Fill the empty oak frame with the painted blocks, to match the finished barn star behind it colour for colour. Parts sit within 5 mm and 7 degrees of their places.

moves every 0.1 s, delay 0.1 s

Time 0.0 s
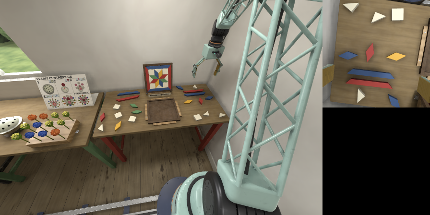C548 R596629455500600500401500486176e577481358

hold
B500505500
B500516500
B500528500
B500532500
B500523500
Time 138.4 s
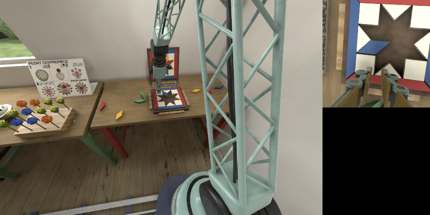C548 R499641425497599510509510401029e526470341

R500491500491500498539
R500496500494500499500
hold
hold
hold
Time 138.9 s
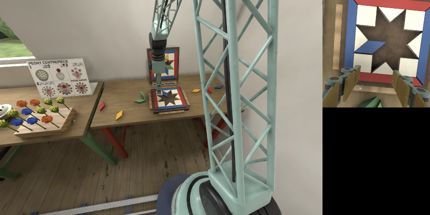C548 R499638425500600500509500400075e526472344

R496502499500499500476
R490504497500497500500
R475507494500492500500
R460509489500487500500
R446511485500483499500
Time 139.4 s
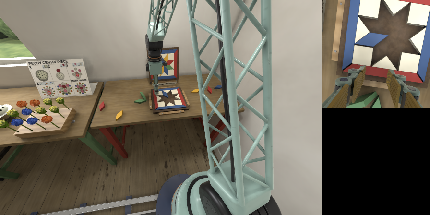C548 R491640423500600500518500402052e522473344

R440512483500481500500
R443511485500482501500
R454510488500485501500
R471508492500491502500
R486507496500496502500
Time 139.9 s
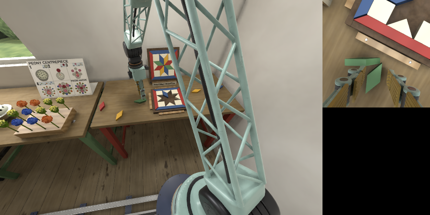C548 R464646415502600500547499412051e505477343

R496511499
R499517500
R501514500
hold
hold
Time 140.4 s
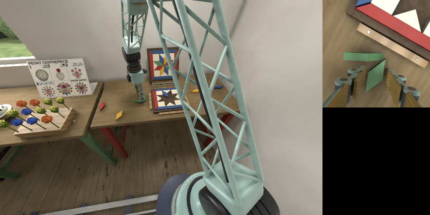C548 R462652415501600500549499413051e501481345

hold
R500505500
R500509500
R500511501
R500509501
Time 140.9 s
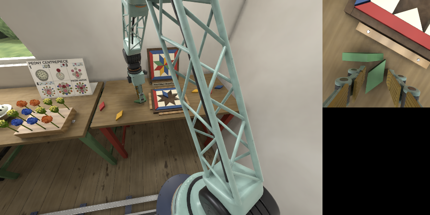C548 R462654415500600500548499413051e501482346

R499506500
R500503500
R500500500
hold
R500500500500500501460
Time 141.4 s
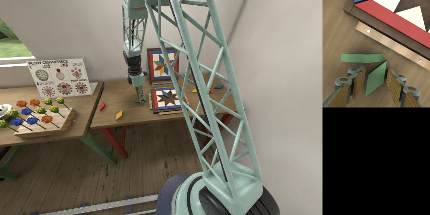C548 R462656415500600500548500413051e500483348

R500500500500500501460
R500500500500500500460
hold
R500500500500500500460
hold
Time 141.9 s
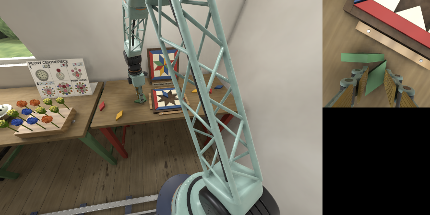C548 R461656415500600500548500412038e500483348

hold
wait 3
R500493500
R500485500
R500475499
R501472500
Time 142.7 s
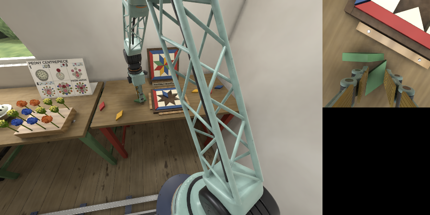C548 R462653415499600500548500412037e501481346

R506474501500501499500
R514482503501503500500
R528491505502506500500
R541497507503509501500
R551500510504511501500
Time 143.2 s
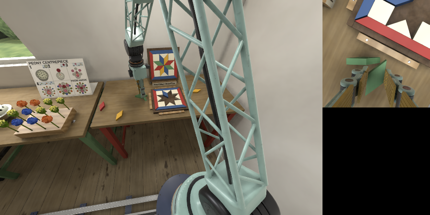C548 R468642416499600502544502410037e508474340

R557500510505512501500
R559502510506513500500
R557505510506513500500
R549509509505511500500
R540511507503509499500
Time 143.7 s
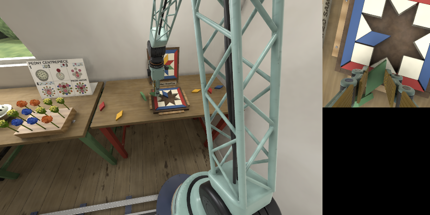C548 R498643421496599511523512403037e525469340

R525509504502506498500
R512507502502503498500
R503504501
R500502500
hold
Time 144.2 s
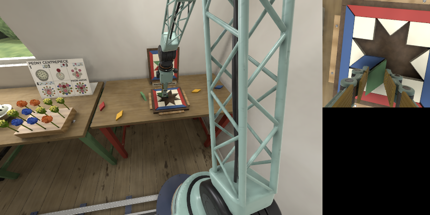C548 R510648424498599516513516402037e531469342

hold
R500502500
R500504500
R500508500500500501500
R500510500
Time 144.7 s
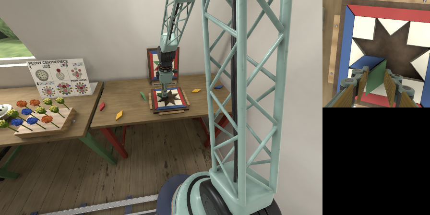C548 R510648423498599515514516402037e530470343

R500511500
R499509500
R499506500
R499503500
hold
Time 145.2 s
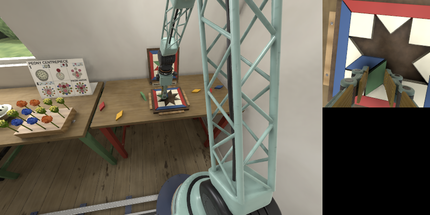C548 R510653423497599515513516402037e529472346

R500501500500500500510
R500501500500500500506
hold
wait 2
R500500500
hold
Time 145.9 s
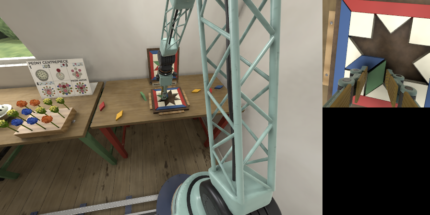C548 R509654423497599515513516402044e529473346

R500500502
R500500504
R500500504
hold
hold
hold
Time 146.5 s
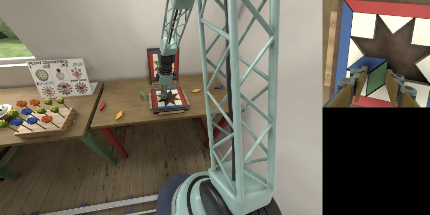C548 R509654425497599515513516402044e529473347

R500500499
R500499498
R500494499
R499489500
R497484501499502500500
R494482503499505500460
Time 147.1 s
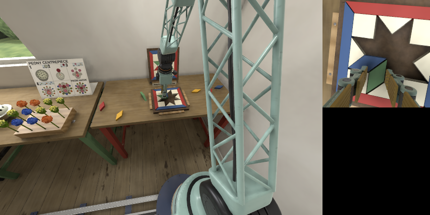C548 R509651424497599516513516402044e530472345

R487486504498511501460
R479493505497518502460
R470499506495525503465
R464500507495530503500
R462501508495532503500
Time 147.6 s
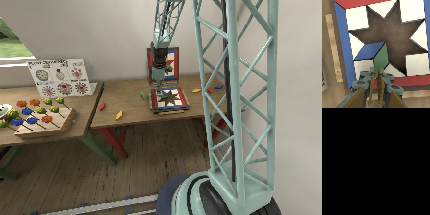C548 R498645427499599510480510402000e525472344

R462501507495532502500
R463504507496532502500
R463507507496532502500
R468511506497528502500
R475513505498521501500
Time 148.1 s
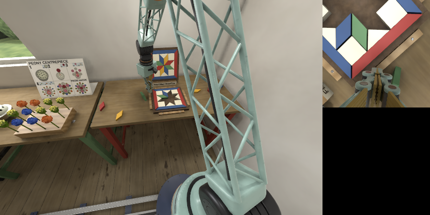C548 R478647431501600502428502431000e513480350

R484511503499513501500
R492510501499507502500
R495507498
R495506497
R493503495
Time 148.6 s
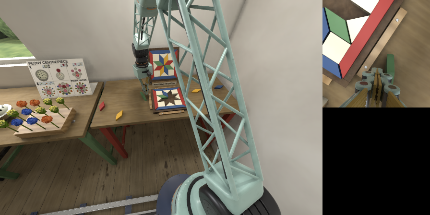C548 R471653431500600499417500445000e507486355

R493501495
R492498495
R492497495
R492496495
R492496495
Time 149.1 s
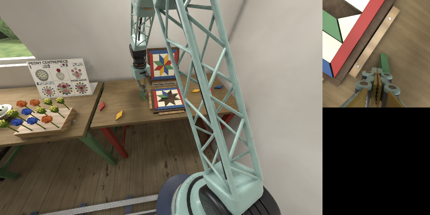C548 R467652428500600500417500445000e505485353

R493496496500500500500
R494496496
R496497497
hold
hold
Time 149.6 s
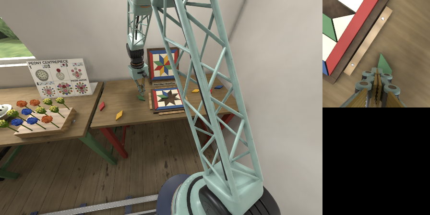C548 R464651426500600500417500445000e504484351

hold
R496497499500500500540
R490493497500500500540
R476489493500501500540
R461488488500502500540
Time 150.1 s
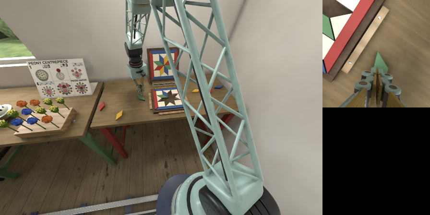C548 R461649425500600500417500445006e503484350

R447492483500502499540
R438496481500502500500
R433500480500502500500
R433500480500503501500
R431500479
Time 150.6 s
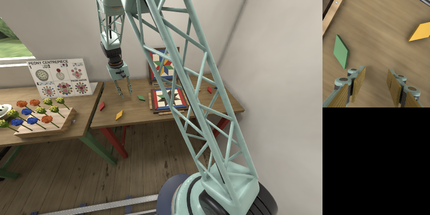C548 R430645416501600500414501448052e487486343

R432501479500502502500
R432503480500503502500
R435508481
R444511483499502502500
R455512486
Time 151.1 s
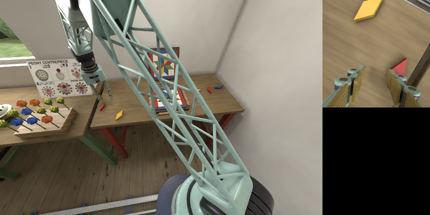C548 R394647405502600500412502452052e467496338

R472511492500501502500
R486509496
R496505499
hold
R501499501500500502500
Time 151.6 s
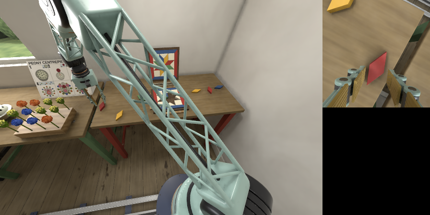C548 R383652401501600500411501454052e457504336

hold
R500501500
R500505500
R500510500
R500512501
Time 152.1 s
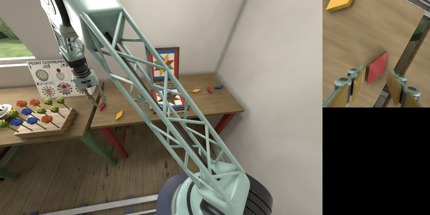C548 R384653402500600500411500454052e458503337

R500510500
R500506500
hold
R500501500
R500500500500500500460
R500500500500500500460
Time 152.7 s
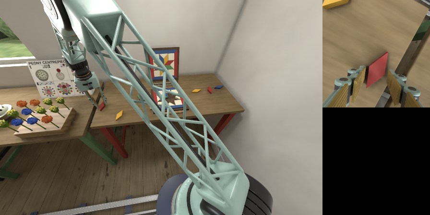C548 R383657402500600500411500454052e457505338

R500500500500500500460
R500500500500500500460
R500500500500500500461
hold
hold
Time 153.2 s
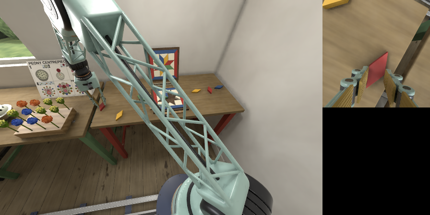C548 R383656402500600500411500454037e457505338

hold
R500494500
R501487500
R502480500500501500500
R505477501500502500500
R516478502500504500500
R529484503500507500500
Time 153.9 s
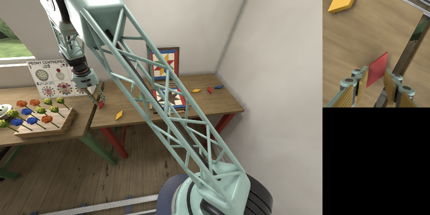C548 R385649402499600500411500455037e460501336

R545491505500511501500
R556497506500514502500
R562500507500515502500
R563499506500516501500
R563499507500516500500
